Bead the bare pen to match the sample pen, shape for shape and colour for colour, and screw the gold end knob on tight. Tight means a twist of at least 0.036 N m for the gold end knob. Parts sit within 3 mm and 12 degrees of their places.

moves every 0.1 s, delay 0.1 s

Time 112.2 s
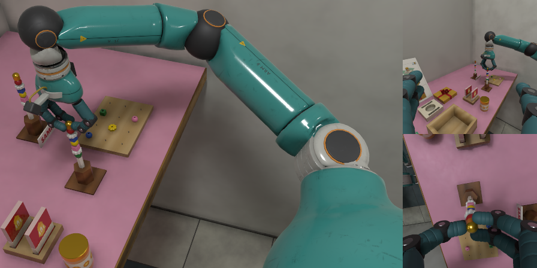C548 R434675414500600500414500551003t500489629i512511631m488507630e502637436 L448628283466507594594507534126t500575645i512426647m488426647e473696211

R499499499500556500500t500506497i500493497
R499499499500555500500t500507496m500497499
R499499500500556500500i500492496e501493498
R499500500501556500500m500497499
R499500501501556500500
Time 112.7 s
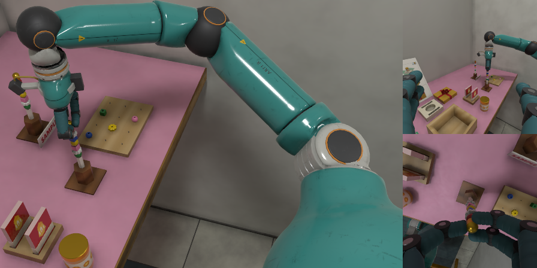C548 R434675414500600500501500600001t500489629i512510631m488505629e502635436 L448628283466507594594507534126t500575645i512426647m488426647e473696211

R499500501500556500500
R499499501500556500500
R499499501501556499500e502494497
R500500501501556499500
R500499501501555500500
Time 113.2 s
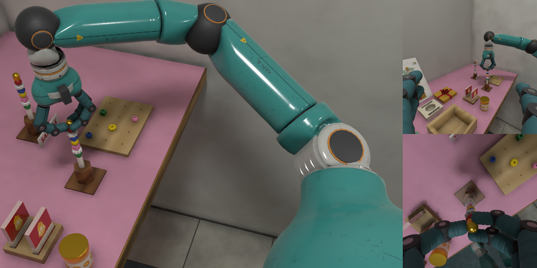C548 R434675414500600500586500550001t500489629i512510631m488505629e503632435 L448628283466507594594507534126t500575645i512426647m488426647e473696211

R500499501501556500500
R500500501501556500500t500507496m500499500
R500500501500556500500e503494499
R501499501500556500500
R501499501501556500500
